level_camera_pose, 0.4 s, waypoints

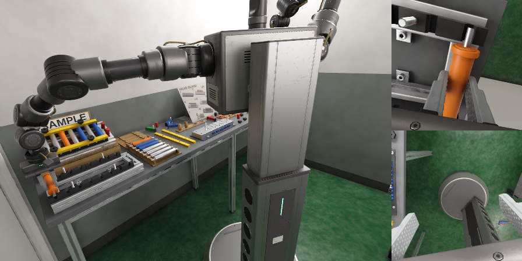R 430 103 1117, 0 100 0, 92 0 -40, 110. L -601 445 629, -4 100 5, -73 0 -68, 24. Base. Camera 525, -3 38 93, 100 7 0
R608526529500600500592500460110 L350611407496600505427500432024 B500500500

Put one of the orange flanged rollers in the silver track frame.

L350614407498600502427500431014
